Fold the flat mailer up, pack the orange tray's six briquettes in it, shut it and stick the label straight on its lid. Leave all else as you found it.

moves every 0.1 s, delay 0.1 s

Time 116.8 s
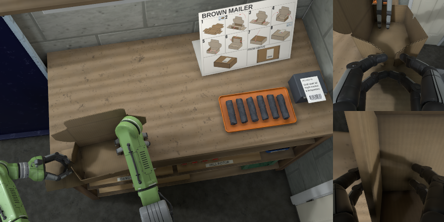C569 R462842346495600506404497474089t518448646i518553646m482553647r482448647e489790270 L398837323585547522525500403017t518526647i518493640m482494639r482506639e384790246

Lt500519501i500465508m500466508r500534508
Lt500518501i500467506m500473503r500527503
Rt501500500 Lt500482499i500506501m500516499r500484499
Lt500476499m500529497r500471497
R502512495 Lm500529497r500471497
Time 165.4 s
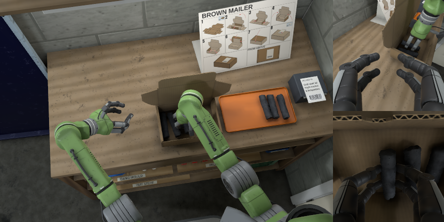C569 R517840372498600509401500483022t518481646i518519646m482519646r482481646e558783300 L457800364563558552564500423034t518525647i518475647m482475647r482526646e464777271

hold
R501499499
Rt500510496i500485495m500485495r500515494
Rt500504499i500495499m500495499r500505499
R501496499t500499500i500501500m500501500r500499500
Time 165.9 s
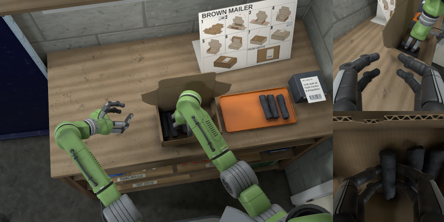C569 R516840371499600509401500483022t518481646i518520646m482519646r482481646e557783300 L457800364563558552564500423034t518525647i518475647m482475647r482526646e464777271

R501485500t500499500i500501500m500501500r500499500
R502471500t500498500i500502500m500502500r500498500
R503456500t500498500i500502500m500502500r500498500
R507449500t500495500i500504500m500504500r500495500
R519457502
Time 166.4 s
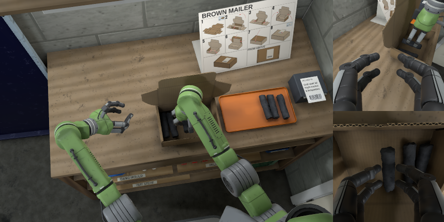C569 R516827372498600509401500483028t518478647i518522647m482522646r482478647e557779300 L457800364563558552564500423034t518525647i518475647m482475647r482526646e464777271

R533472505m500503500
R550488508
R564496511i500501500
R571501512
R572502512
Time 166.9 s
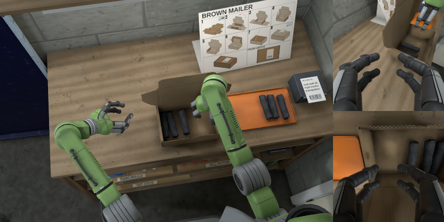C569 R539817376498600509401500483035t518474647i518526647m482526647r482474647e566774300 L457800364563557552564500423034t518525647i518475647m482475647r482526646e464777271

R571506512
R570511514500499499500
R569515515500498499500
R569517515500498500500
R567517515500498500500
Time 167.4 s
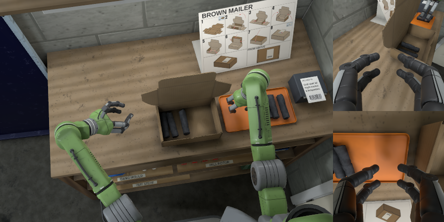C569 R575822384498600508402499481036t518474647i518526647m482526647r482474647e580778303 L457800364563558552564500423034t518525647i518475647m482475647r482526646e464777271

R564516514501498499500
R551512511
R536509507501499499500
R518504504
R506501501
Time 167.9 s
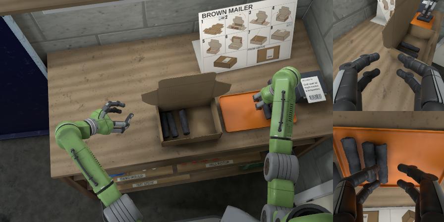C569 R601829390497600508402499478036t518474647i518526647m482526647r482474647e592780309 L457800365563558552564500423034t518525647i518475647m482475647r482526646e464777271

hold
hold
hold
R500510498
R500522497
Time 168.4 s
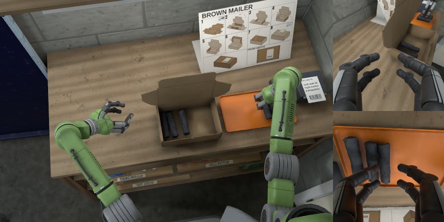C569 R601830390498600509402500478036t518474647i518526647m482526647r482474647e592780309 L457800364563558552564500423034t518525647i518475647m482475647r482526646e464777271

R500528497
R501524497
R501514498
hold
R500501499
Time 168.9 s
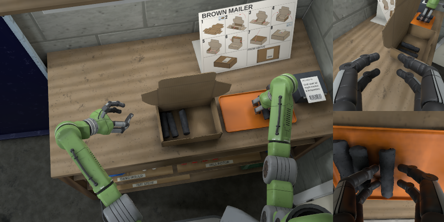C569 R601840389498600509402500478036t518474647i518526647m482526647r482474647e592785307 L457800364563558552564500423034t518525647i518475647m482475647r482526646e464777271

hold
Rr500499500
hold
Rt500503500i500497500m500497500r500504500
Rt500505500i500495500m500495500r500505500
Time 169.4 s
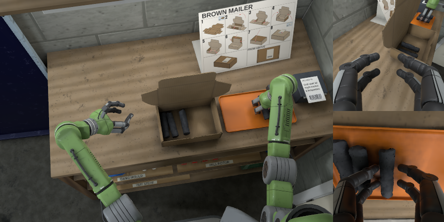C569 R601840389498600509402500478036t518474647i518526647m482526647r482474647e592786307 L457800364563558552564500423034t518525647i518475647m482475647r482526646e464777271

Rr500505500
Rt500505500i500495500m500495500r500505500
Rt500505500i500495500m500495500r500505500
Rt501500500i500495500m500499500r500501500
Rt500503499i500494498m500494498r500505498
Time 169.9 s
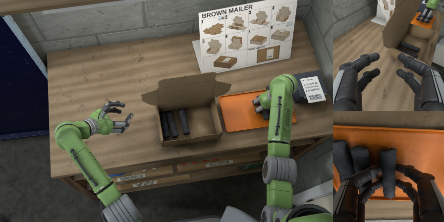C569 R601841389498600509402500478024t518480647i518521647m482521647r482480647e592786307 L457800364563558552564500423034t518525647i518475647m482475647r482526646e464777271

Rt500509497i500487495m500487495r500513495
Rt500514494i500481492m500480492r500520492
Rt500514494r500520491
R500496499r500520492
R500485499t500513495
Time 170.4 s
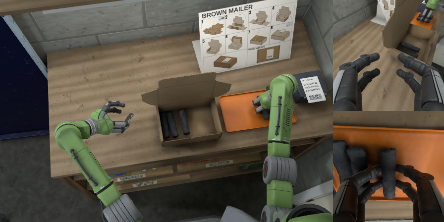C569 R601841389498600509402500478022t518481646i518519646m482519646r482482646e592786307 L457800365563558552564500423034t518525647i518475647m482475647r482526646e464777271

R499473499i500481493r500519493
R494465498
R484464495500501500500
R467470492
R451479488499501500500
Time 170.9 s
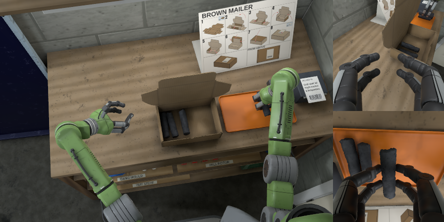C569 R597827388498600509402500479022t518481646i518519646m482519646r482482646e591780307 L457800364563558552564500423034t518525647i518475647m482475647r482526646e464777271

R440485486499502500500
R435486485
R434488484499502501500
R434489484499502501500
R433492485
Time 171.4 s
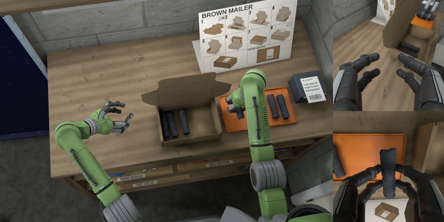C569 R566819381499600509402500482022t518481646i518519646m482519646r482482646e579776302 L457800364563558552564500423034t518525647i518475647m482475647r482526646e464777271

R433494486
R435496487
R440500488e474498502 Le499499501
R452508490
R468519493
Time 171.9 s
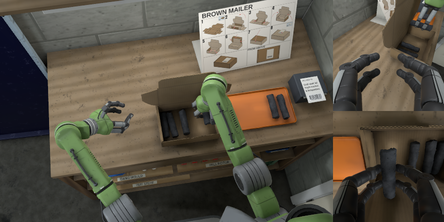C569 R533818375499600508401500483022t518481646i518519646m482519646r482482646e566773301 L457800364563558552564500423034t518525647i518475647m482475647r482526646e464777271

R485532496
R496541498
R501539498
R501530499
R498521499
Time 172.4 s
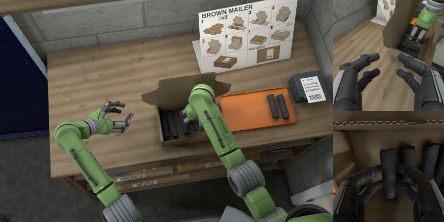C569 R527835373499600508401500483022t518481646i518519646m482519646r482482646e562780300 L457800364563558552564500423034t518525647i518475647m482475647r482526646e464777271

R495514498501500500500
R490506497
R489502497
R493500498
hold
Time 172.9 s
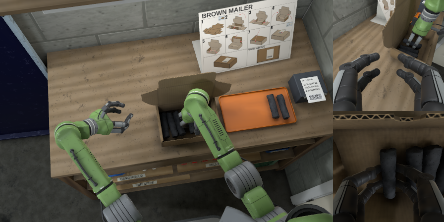C569 R522840373499600508402500483022t518481646i518519646m482519646r482482646e561783300 L457800364563558552564500423034t518525647i518475647m482475647r482526646e464777271

hold
R501499499t500509497i500486495m500486496r500513496
R501497499t500503499i500496499m500496499r500504499
R501487499t500499500i500501500m500501500r500499500
R501474499t500499500i500501500m500501500r500499500
R501459499t500498500i500502500m500502500r500498500
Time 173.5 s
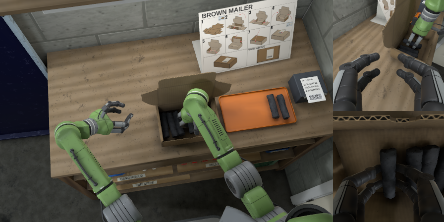C569 R522838373499600508401500483024t518480646i518520647m482520647r482480646e561782300 L457800365563558552564500423034t518525647i518475647m482475647r482526646e464777271

R503452500t500498500i500502500m500502500r500498500
R512457502t500495500i500505500m500504500r500495500
R523470503t500496500i500504500
R539484506
R554494509t500499500
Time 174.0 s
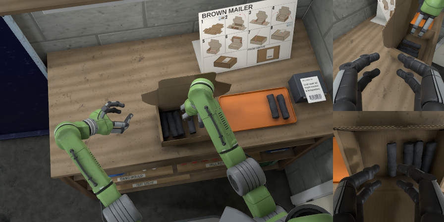C569 R528818374498600509402500483034t518475646i518525647m482525647r482475647e564772300 L457800364563557552564500423034t518525647i518475647m482475647r482526646e464777271

R563500510m500501500
R566501511
R566504511
R566508512
R565512512500501499500
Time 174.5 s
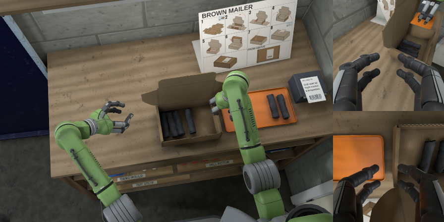C569 R557818379498600509402499483035t518474646i518526647m482526647r482474647e575774301 L457800364563558552564500423034t518525647i518475647m482475647r482526646e464777271

R565513513
R564514512
R564513512
R562513512
R558512511501501500500
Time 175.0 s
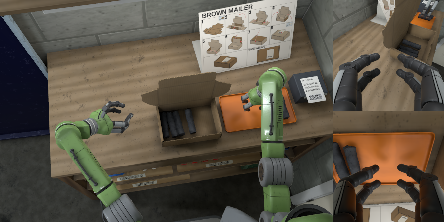C569 R593826387498600508401499483035t518474646i518526647m482526647r482474647e590778307 L457800364563558552564500423034t518525647i518475647m482475647r482526646e464777271

R546509508
R532506506
R516502503
hold
hold
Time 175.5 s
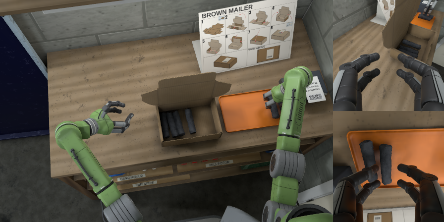C569 R611830391498600508401499484035t518474646i518526647m482526647r482474647e596778310 L457800365563558552564500423034t518525647i518475647m482475647r482526646e464777271

hold
hold
hold
R500511499
R500522498
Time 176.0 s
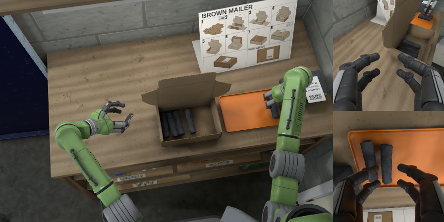C569 R611829391498600509401500484035t518474646i518526647m482526647r482474647e596778310 L457800364563558552564500423034t518525647i518475647m482475647r482526646e464777271

R500527497
R500524498
R500515498
R500505498500499500500
Rr500499500
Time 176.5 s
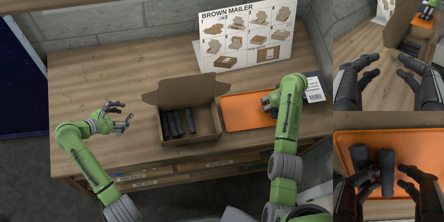C569 R611841390498600509401500484035t518474646i518526647m482526647r482475647e596783309 L457800365563558552564500423034t518525647i518475647m482475647r482526646e464777271

hold
hold
hold
Rt500503500i500496500m500496500r500503500
Rt500505500i500495500m500495500r500505500
Ri500495500m500495500
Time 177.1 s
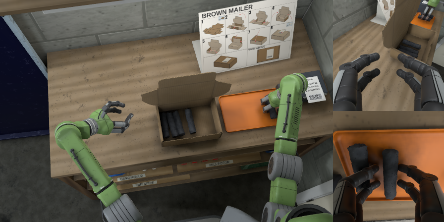C569 R611841390498600508401500483035t518475646i518526647m482526647r482474646e596783309 L457800364563558552564500423034t518525647i518475647m482475647r482526646e464777271

Rt500504500i500495500m500495500r500505500
Rt500504500i500495500m500495500r500505500
Rt500499500i500494500m500499500r500505500
Rt500503499i500494498m500494498r500505498
Rt500509497i500487495m500486495r500512495
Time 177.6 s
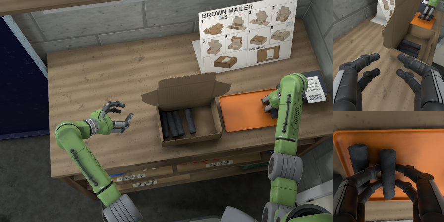C569 R611841390498600508401500483025t518479647i518519647m482521647r482480647e596783309 L457800364563558552564500423034t518525647i518475647m482475647r482526646e464777271

Rt500515495i500481492m500480492r500519492
Rt500515494m500480492r500520492
R500496499
R500484499t500513495
R499472499
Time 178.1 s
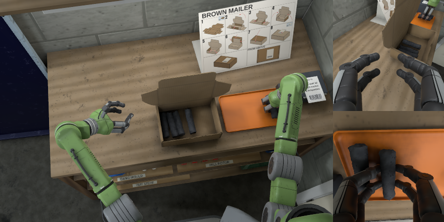C569 R611840390498600508401499483021t518481646i518518646m482519646r482481646e596783309 L457800365563558552564500423034t518525647i518475647m482475647r482526646e464777271

R492464498e497491502 Le499499501
R481465495
R461472491
R444480488
R433486486
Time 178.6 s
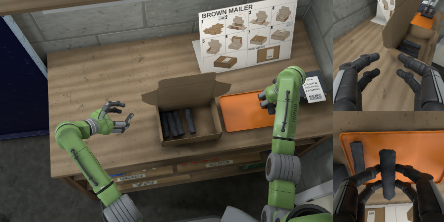C569 R600824388498600509401500483021t518481646i518518646m482519646r482481646e593779308 L457800365563558552564500423034t518525647i518475647m482475647r482526646e464777271

R430488485
R428489485
R428490485
R428491485500500500500
R429493485500500499500
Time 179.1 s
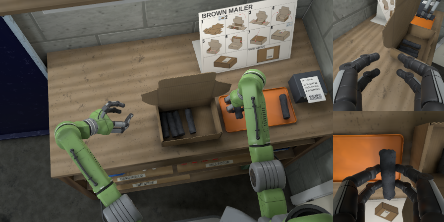C569 R564819381499600509401500484021t518481646i518518646m482519646r482481646e579776302 L457800364563558552564500423034t518525647i518475647m482475647r482526646e464777271

R432496486500500498500
R438501487500500497500
R455513490500500496500
R472525494501500497500
R489537497501500497500
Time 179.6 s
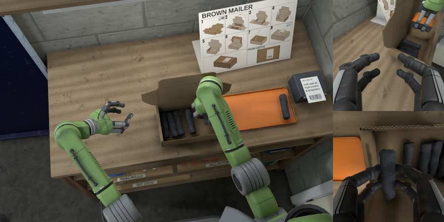C569 R534821375505599509402507484021t518481646i518518646m482519646r482481646e565773300 L457800364563558552564500423034t518525647i518475647m482475647r482526646e464777271

R499541499501500497500
R503538499
R501529499
R495517498500500503500
R490508497500499506500
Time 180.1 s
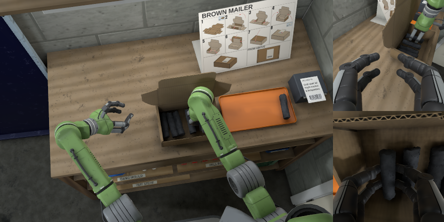C569 R532838375508599510402510484021t518480646i518517646m482519646r482481646e562781300 L457800364563558552564500423034t518525647i518475647m482475647r482526646e464777271

R488507496499499507500
R487507496499500507500
Ri500485494m500482493
R497505498500500501500
R499505498
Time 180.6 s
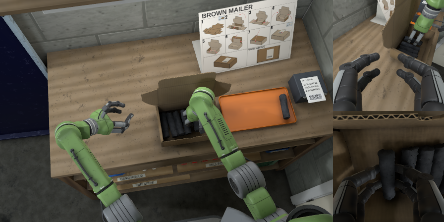C569 R527839374498600508401499483021t518480646i518517645m482519646r482480646e563782300 L457800364563558552564500423034t518525647i518475647m482475647r482526646e464777271

hold
hold
hold
R500502498501500499500t500507498i500492498m500491498r500510497
R499501498t500499500i500499500m500499500r500501500
R498490498i500501500m500501500r500499500
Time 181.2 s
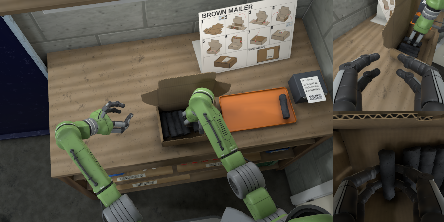C569 R527839374498600509401500483022t518480647i518517646m482519646r482480646e563782299 L457800364563558552564500423034t518525647i518475647m482475647r482526646e464777271

R499476498t500499500i500502500m500501500r500499500
R500457499t500499500i500502500m500502500r500499500
R504450499t500498500i500502500m500502500r500498500
R515456501t500496499i500503499m500504499r500496499
R529471504t500497500r500497500
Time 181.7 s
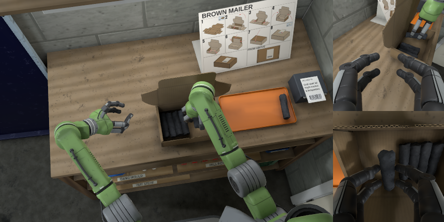C569 R527823373499600510401500483028t518477647i518521646m482522647r482477647e562776299 L457800364563558552564500423034t518525647i518475647m482475647r482526646e464777271

R547486508i500504500m500503500
R561496511
R569502511i500503501r500499500
R571504511500501499500
R571507510500502499500m500501500
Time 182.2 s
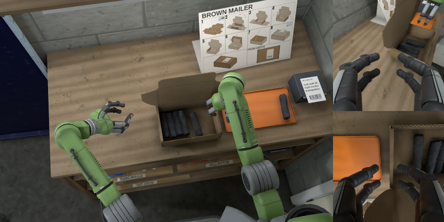C569 R554818378498600509401500483035t518474647i518525646m482525646r482474647e572774300 L457800365563558552564500423034t518525647i518475647m482475647r482526646e464777271

R570509510500503500500
R570512510500503500500
R570511511501504499500
R569511511501504499500
R569511511501503499500
